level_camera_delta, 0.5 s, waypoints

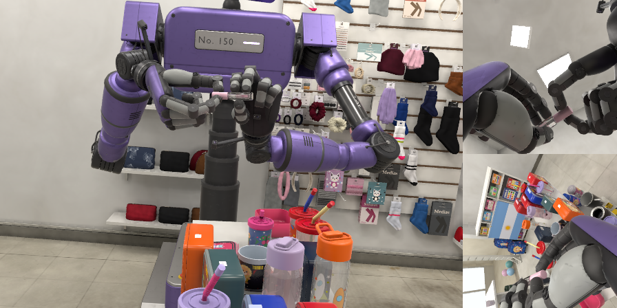R -19 91 1179, 98 -2 -20, -15 59 -79, 3, tips 30 59 195, 31 99 199, 11 79 110, -18 75 98, -39 74 89. L 29 85 1185, -17 -11 -98, -2 99 -11, 14, tips 26 -60 218, 41 -100 218, 11 -101 219, -18 -75 98, -39 -73 89. Camera 455, 1 20 98, 100 -7 0

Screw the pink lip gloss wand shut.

R502498503607496482497t500503499i501496498m500500500r500500500l501500500 L501500500501500501486t503485496i499505499m499507497r500500500l501501500
